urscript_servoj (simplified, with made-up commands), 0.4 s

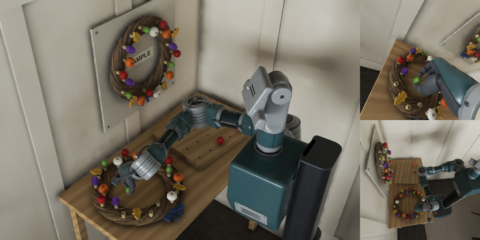R joints 78 6 -91 101 43 -106 111, 494 116 154, 2 -1 -100, 94 -35 3, 9, tips 16 29 124, 16 62 125, 7 44 66, -10 41 58, -22 41 53. Torso joints 654. Base. Camera -247 903 1317, 43 -65 -62, -83 -56 0
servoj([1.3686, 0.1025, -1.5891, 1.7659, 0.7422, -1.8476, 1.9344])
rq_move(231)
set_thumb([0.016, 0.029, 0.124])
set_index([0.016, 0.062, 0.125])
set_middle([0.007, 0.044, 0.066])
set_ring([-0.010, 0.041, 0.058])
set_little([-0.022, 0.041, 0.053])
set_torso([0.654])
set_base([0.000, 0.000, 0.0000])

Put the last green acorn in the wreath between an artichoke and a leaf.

servoj([1.3516, -0.0051, -1.6037, 1.6425, 0.7217, -1.8223, 1.9359])
rq_move(255)
set_thumb([0.017, 0.036, 0.123])
set_index([0.016, 0.055, 0.124])
set_middle([0.007, 0.044, 0.065])
set_ring([-0.010, 0.042, 0.058])
set_little([-0.021, 0.040, 0.054])
